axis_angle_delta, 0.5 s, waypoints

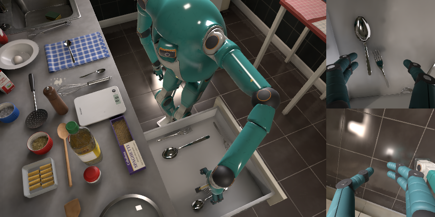R -102 -346 328, -19 -12 -97, 1 99 -13, 30, tips 0 -24 146, 12 22 147, -12 22 147. L 420 589 837, -5 -10 -99, -34 -93 11, 105, tips 0 62 146, 12 -60 147, -12 -60 147. Base. Camera 726 645 1832, -36 -40 -84, -75 67 0

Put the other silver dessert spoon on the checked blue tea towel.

right position: 0.0 0.0 0.0; gripper: 3.0; thumb: 0.0 0.0 0.0; index: 0.0 0.0 0.0; middle: 0.0 0.0 0.0
left position: -1.9 4.3 1.7; rotation: 0.94 -0.34 0.01 5.1; gripper: 7.2; thumb: 0.0 -1.3 0.0; index: 0.0 2.2 -0.8; middle: 0.0 2.1 -0.6
base: 0.0 0.0 0.0
